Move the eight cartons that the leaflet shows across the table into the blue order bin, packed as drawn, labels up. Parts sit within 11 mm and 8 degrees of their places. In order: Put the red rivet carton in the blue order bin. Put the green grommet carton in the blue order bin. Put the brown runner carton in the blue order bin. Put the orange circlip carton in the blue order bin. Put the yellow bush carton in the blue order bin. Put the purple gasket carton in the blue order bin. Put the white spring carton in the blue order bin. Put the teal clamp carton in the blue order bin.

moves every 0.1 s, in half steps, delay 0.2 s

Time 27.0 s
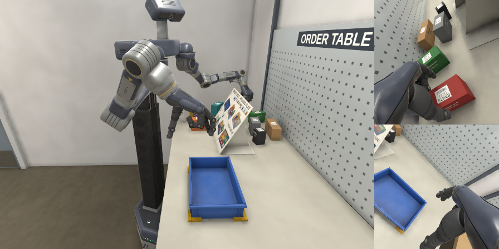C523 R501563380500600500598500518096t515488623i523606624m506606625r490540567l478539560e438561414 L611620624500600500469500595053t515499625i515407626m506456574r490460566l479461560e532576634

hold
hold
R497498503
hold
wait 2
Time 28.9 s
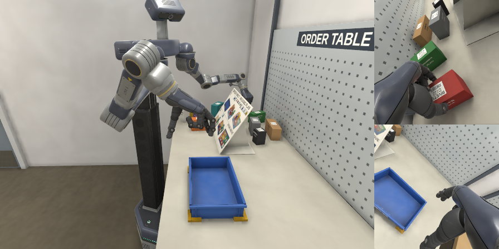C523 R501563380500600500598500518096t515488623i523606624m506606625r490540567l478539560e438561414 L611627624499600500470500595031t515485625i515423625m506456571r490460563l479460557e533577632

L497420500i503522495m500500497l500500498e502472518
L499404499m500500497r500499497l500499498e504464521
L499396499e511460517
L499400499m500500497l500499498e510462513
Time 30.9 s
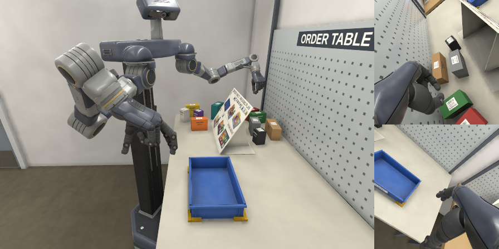C523 R471564355500600501600500503096t515488623i523606624m506606625r490540567l478539560e414561401 L616589581500600501484499599005t516468622i517440623m506456565r490459559l478460553e545563608

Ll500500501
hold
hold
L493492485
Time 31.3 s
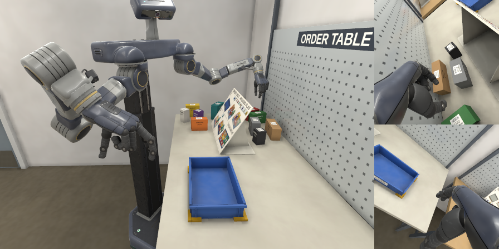C523 R464562354500600500600500500096t515488623i523606624m506606625r490540567l478539560e408561398 L616590574499600500487500599023t515479624i515426626m506456574r490460566l479461559e546563601

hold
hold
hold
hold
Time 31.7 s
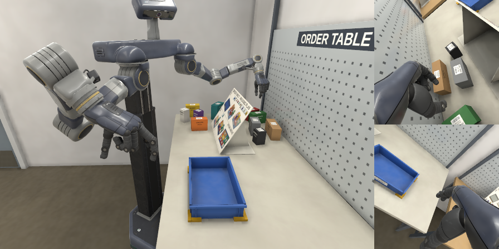C523 R464563352500600501600500500096t515488623i523606624m506606625r490540567l478539560e408561398 L617589572500600500488500599024t515480624i515426626m506456574r490460566l479461560e546563601

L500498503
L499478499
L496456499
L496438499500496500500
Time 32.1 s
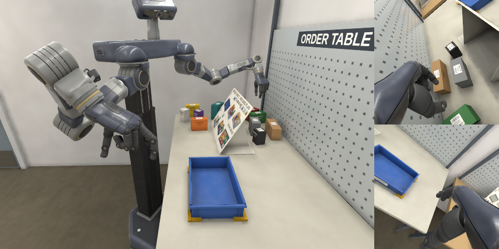C523 R464563353500600500600500500096t515488623i523606624m506606625r490540567l478539560e408561398 L617590573499600500487500599024t515480624i515426626m506456574r490460566l479461560e546563601

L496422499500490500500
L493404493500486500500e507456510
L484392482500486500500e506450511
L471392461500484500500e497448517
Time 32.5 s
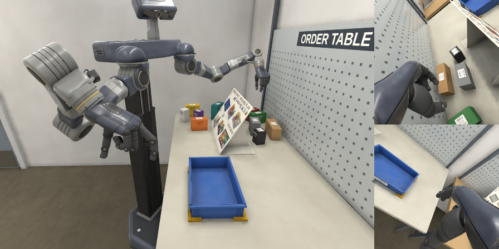C523 R464563353500600500600500500096t515488623i523606624m506606625r490540567l478539560e408561398 L616577572500600500484500599024t515480624i515426626m506456574r490460566l479461560e548558601

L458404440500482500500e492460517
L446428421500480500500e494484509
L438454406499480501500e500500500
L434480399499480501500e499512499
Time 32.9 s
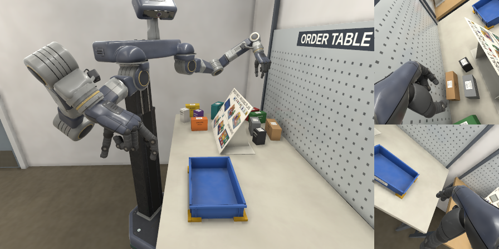C523 R464563353500600500600500500096t515488623i523606624m506606625r490540567l478539560e408561398 L611554564500600500472499596024t515480624i515426626m506456574r490460566l479461560e547547605

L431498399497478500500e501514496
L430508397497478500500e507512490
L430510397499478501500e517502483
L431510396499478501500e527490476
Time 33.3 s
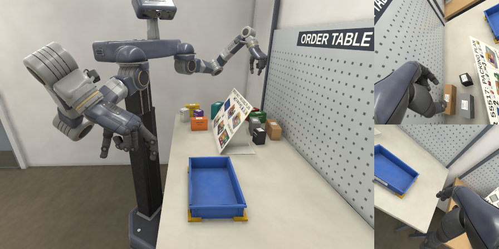C523 R464563353500600500600500500096t515488623i523606624m506606625r490540567l478539560e408561398 L597548542500600500457500590024t515480624i515426626m506456574r490460566l479461560e547548605

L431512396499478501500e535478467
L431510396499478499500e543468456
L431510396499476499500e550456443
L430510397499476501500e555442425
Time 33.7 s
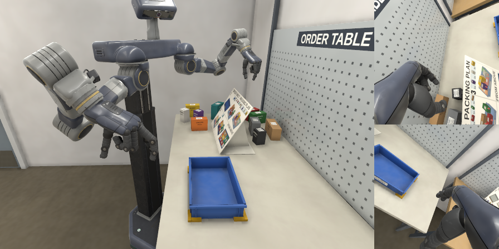C523 R464563353500600500600500500096t515488623i523606624m506606625r490540567l478539560e408561398 L582551518500600500442499582024t515480624i515426626m506456574r490460566l479461560e553546600

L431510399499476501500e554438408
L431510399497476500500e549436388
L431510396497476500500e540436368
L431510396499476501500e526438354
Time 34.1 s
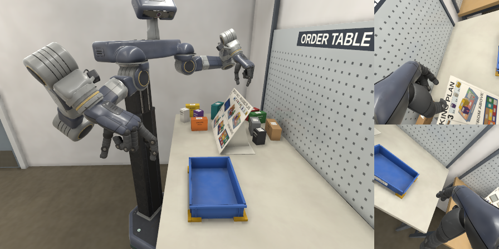C523 R464563353500600500600500500096t515488623i523606624m506606625r490540567l478539560e408561398 L567553494500600501429500570024t515480624i515426626m506456574r490460566l479461560e564534583

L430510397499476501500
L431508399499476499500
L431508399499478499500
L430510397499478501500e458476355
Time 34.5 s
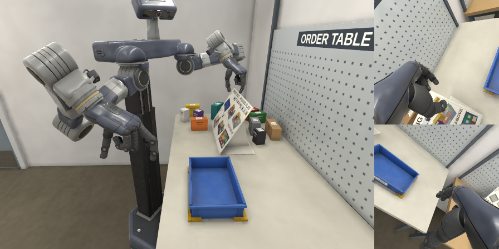C523 R464563352500600500600500500096t515488623i523606624m506606625r490540567l478539560e408561398 L552556471500600500417500556024t515480624i515426626m506456574r490460566l479461560e570520551

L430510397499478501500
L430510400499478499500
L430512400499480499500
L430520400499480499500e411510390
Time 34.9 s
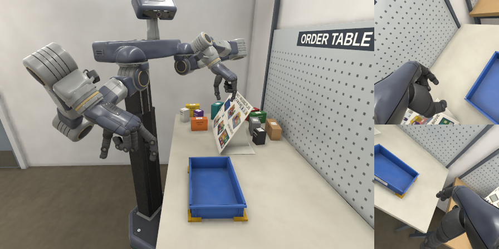C523 R464563352500600500600500500096t515488623i523606624m506606625r490540567l478539560e408561398 L537558447500600500409500541024t515480624i515426626m506456574r490460566l479461560e562515518

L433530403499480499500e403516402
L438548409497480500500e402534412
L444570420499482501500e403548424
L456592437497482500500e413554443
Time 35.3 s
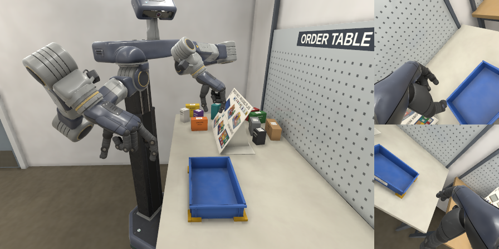C523 R464563352500600500600500500096t515488623i523606624m506606625r490540567l478539560e408561398 L522563424501600501403501525024t515480624i515426626m506456574r490460566l479461560e542518493

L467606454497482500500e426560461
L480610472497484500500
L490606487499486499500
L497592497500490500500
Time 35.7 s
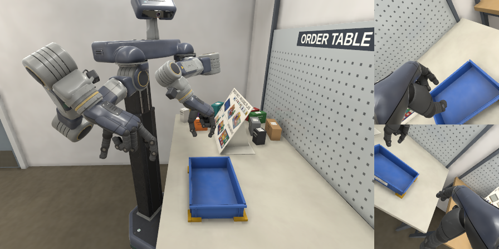C523 R464563352500600500600500500096t515488623i523606624m506606625r490540567l478539560e408561398 L512582409500600500401500510024t515480624i515426626m506456574r490460566l479461560e523529480

L499574501499492501500
L499552504
L499534504
L500518503
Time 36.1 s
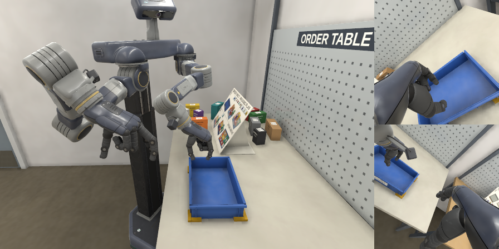C523 R464563352500600500600500500096t515488623i523606624m506606625r490540567l478539560e408561398 L510602406501600500400501501024t515480624i515426626m506456574r490460566l479461560e515541478

hold
hold
hold
hold
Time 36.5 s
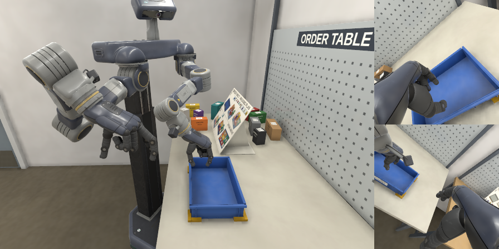C523 R464563352500600500600500500096t515488623i523606624m506606625r490540567l478539560e408561398 L510608406500600500400500501024t515480624i515426626m506456574r490460566l479461560e515544478

hold
L500496506
hold
L500498506
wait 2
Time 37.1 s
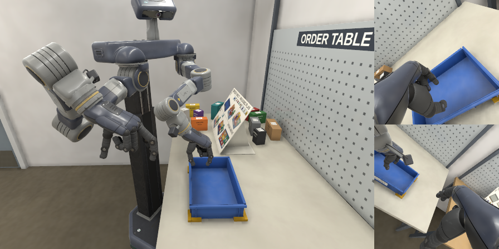C523 R464563352500600500600500500096t515488623i523606624m506606625r490540567l478539560e408561398 L510607406500600500400500501024t515480624i515426626m506456574r490460566l479461560e515544478

L500480506t500504500i500496500e500484500
L503458508t500512500i500488500e506472497
L507438515500502500500t500512500
L512428528500506500500
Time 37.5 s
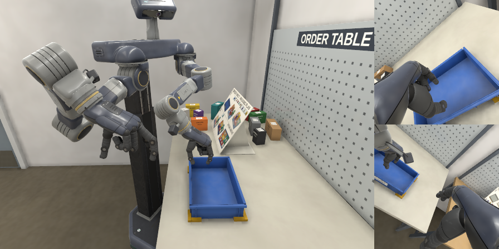C523 R464563352500600500600500500096t515488623i523606624m506606625r490540567l478539560e408561398 L511604407500600500400500501027t515482624i515424626m506456574r490460566l479461560e516543478

L524420549500508500500
L536422572500510500500e588454542
L549434590500512500500e597446559
L555452604501512501500i500499500e597454570
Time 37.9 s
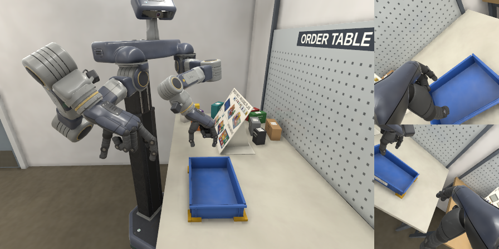C523 R464563352500600500600500500096t515488623i523606624m506606625r490540567l478539560e408561398 L515588415501600499400501506042t515492624i515415626m506456574r490460566l479461560e527534481

L557470610503512500500e594470581
L558480613501514501500e587480591
L558486613501514501500e579482603
L558486613503514500500e570484611
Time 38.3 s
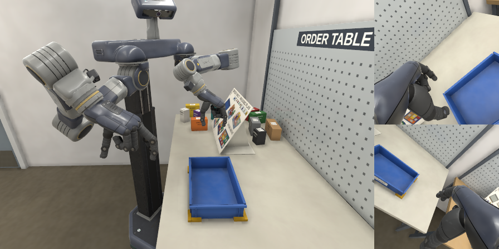C523 R464563353500600500600500500096t515488623i523606624m506606625r490540567l478539560e408561398 L527579437501600499401501515043t515493624i515414626m506456574r490460566l479461560e549524497

L559486614503514500500e560488621
L560488613501514501500e549494633
L560488613501514501500e538494650
L559486614500514500500e521498661
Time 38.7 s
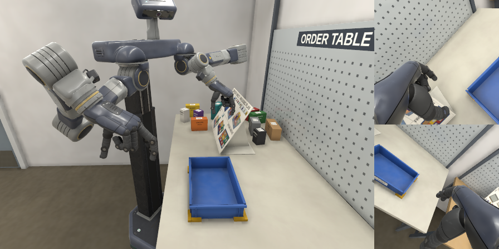C523 R464563352500600500600500500096t515488623i523606624m506606625r490540567l478539560e408561398 L540576462501600500403501526043t515493624i515414626m506456574r490460566l479461560e565521523

L558486613500516500500e501508673
L558488613501516501500e477518677
L558488613501514501500e453526681
L560488613500514500500
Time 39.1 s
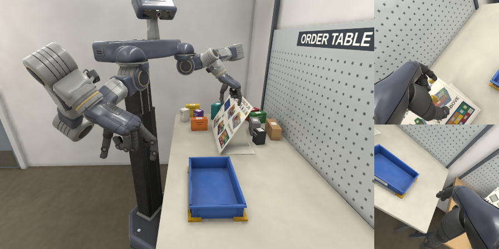C523 R464563353500600500600500500096t515488623i523606624m506606625r490540567l478539560e408561398 L553573486500600499407500538043t515493624i515414626m506456574r490460566l479461560e570521559

L560488613501516499500
L559486614501516499500e389554638
L559486614500516500500e381554616
L560488613500516500500e388552583
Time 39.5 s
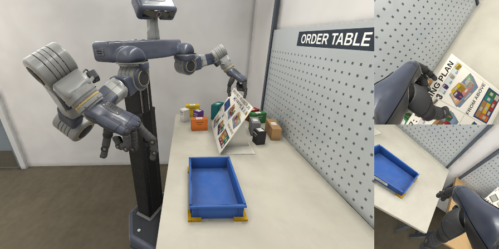C523 R464563353500600500600500500096t515488623i523606624m506606625r490540567l478539560e408561398 L567570511500600500412500548043t515493624i515414626m506456574r490460566l479461560e555530598

L560488613501516499500e404548555
L560488613501516499500e423544536
L560488613500516500500e444536520
L558488613500516500500e462524510
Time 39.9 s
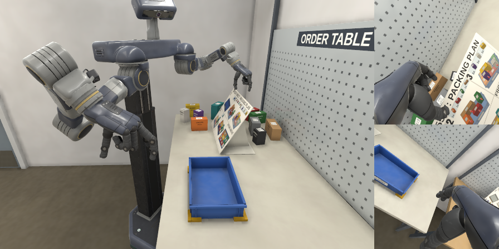C523 R464563353500600500600500500096t515488623i523606624m506606625r490540567l478539560e408561398 L580567535500600500419500558043t515493624i515414626m506456574r490460566l479461560e530541617

L558486613501516499500e479512504
L558488613503516500500e493504501
L559488611501516499500e508498497
L559488611501514499500e518488496
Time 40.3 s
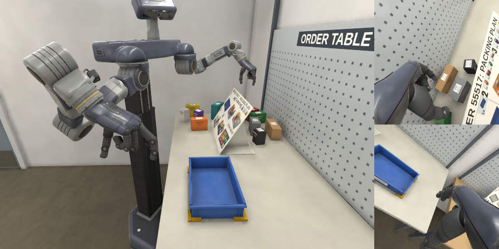C523 R464563353500600500600500500096t515488623i523606624m506606625r490540567l478539560e408561398 L593565560500600499426500568043t515493624i515414626m506456574r490460566l479461560e520548621

L559494611501514499500e527484493
L557504610501514499500e534486488
L555528604501514499500e541492484
L550552597501514499500e544498481
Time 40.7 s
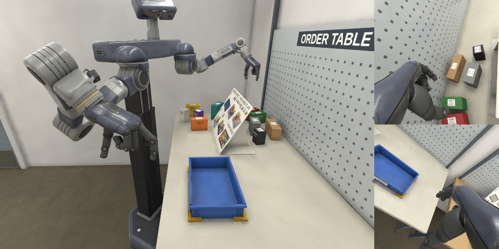C523 R464563353500600500600500500096t515488623i523606624m506606625r490540567l478539560e408561398 L607563585500600499435501576043t515493624i515414626m506456574r490460566l479461560e524546620

L540580579503514500500e538514478
L530600558503514500500e534524477
L519616535501512499500e522536480
L507620518501512499500
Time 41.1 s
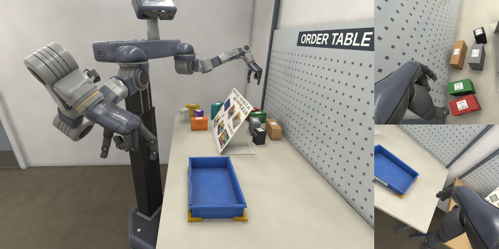C523 R464563353500600500600500500096t515488623i523606624m506606625r490540567l478539560e408561398 L617577604500600499443500582043t515493624i515414626m506456574r490460566l479461560e532546616

L500616508503510500500
L500606503501510499500
L499590501501508499500
L497572500501506499500
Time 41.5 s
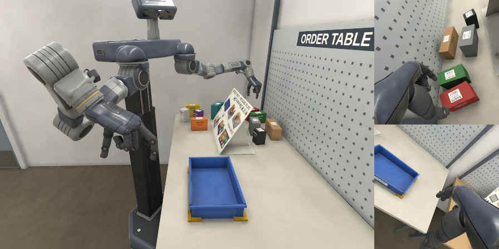C523 R464563353500600500600500500096t515488623i523606624m506606625r490540567l478539560e408561398 L619603608500600500451500587043t515493624i515414626m506456574r490460566l479461560e537555611

L500552500
L499534501
L497516500
L497504500
